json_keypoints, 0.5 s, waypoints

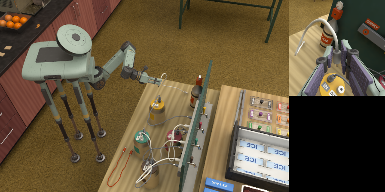R 706 -181 384, 89 4 -45, 22 -91 35, 16. Base. Camera 603 -1601 1822, 0 67 -75, 100 -4 -4
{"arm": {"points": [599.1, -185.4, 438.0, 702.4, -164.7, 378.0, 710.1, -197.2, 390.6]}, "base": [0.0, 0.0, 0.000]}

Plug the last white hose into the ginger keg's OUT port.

{"arm": {"points": [516.6, -231.1, 341.2, 633.5, -222.4, 313.8, 633.7, -242.4, 315.6]}}
